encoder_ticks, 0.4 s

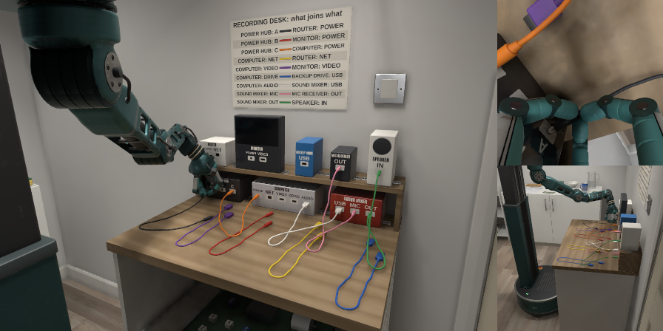R joints -27 53 42 -43 -87 -92, 637 187 25, 11 0 -99, -50 86 -5, 6, tips 0 -12 137, 8 5 135, -11 6 138. Torso joints 611. Base. Camera -258 -480 430, 85 46 -26, 47 -88 -2
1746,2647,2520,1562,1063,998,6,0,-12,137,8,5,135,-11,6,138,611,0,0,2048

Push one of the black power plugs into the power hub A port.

1743,2623,2587,1548,1048,987,0,0,-4,132,2,1,130,0,0,129,611,0,0,2048
